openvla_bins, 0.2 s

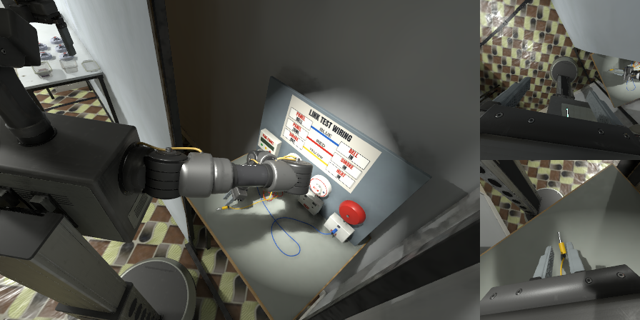R -63 191 1071, -54 67 51, -27 -71 65, 26. L -551 -327 662, -9 69 72, 99 15 -3, 110. Base. Camera 1842, 9 -69 -72

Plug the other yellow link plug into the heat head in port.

128 128 129 128 124 126 60 128 128 128 128 128 128 255 128 128 128
